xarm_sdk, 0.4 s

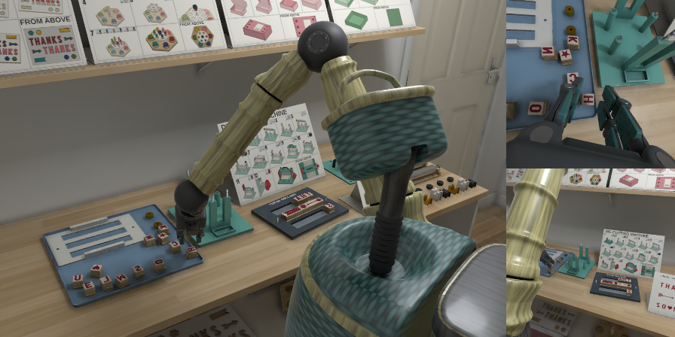R 686 -126 91, 42 -32 -85, -60 -80 1, 36. Camera -225 672 914, 58 -68 -45, -75 -66 3
arm.set_servo_cartesian([686.3, -126.1, 91.0, 179.4, -32.1, -36.5])
arm.set_gripper_position(272)

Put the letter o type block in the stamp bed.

arm.set_servo_cartesian([711.6, -44.1, 87.9, 180.0, -31.9, -26.3])
